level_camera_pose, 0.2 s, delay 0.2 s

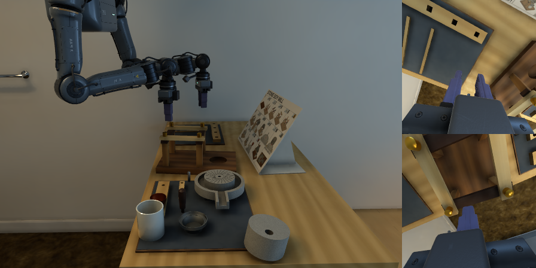R -136 329 1187, 0 100 -1, -24 -1 -97, 0. L 6 328 1427, 0 100 0, 29 0 -96, 28. Base. Camera 528, 0 32 95, 100 1 0
R466582547500600499476499403000 L502582607500600500529500404028 B500500500

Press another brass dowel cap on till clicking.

R467588559500600500476500403000
